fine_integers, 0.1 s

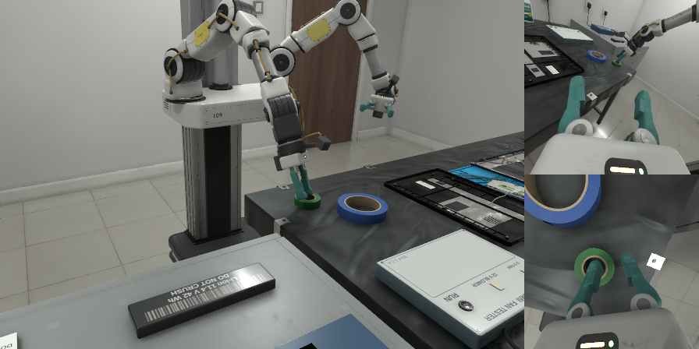R 619 -105 43, 42 10 -90, 56 -81 18, 27. L 410 320 146, 58 -81 -7, -81 -58 9, 72. Camera 1271 -612 427, -79 48 -39, 51 86 2
61864,-10481,4312,28681,9549,6838,2712,40982,32044,14559,17299,-7922,15361,7200

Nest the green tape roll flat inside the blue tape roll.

61751,-10359,2849,28703,9566,6806,2712,41015,32017,14554,17304,-7938,15367,7200
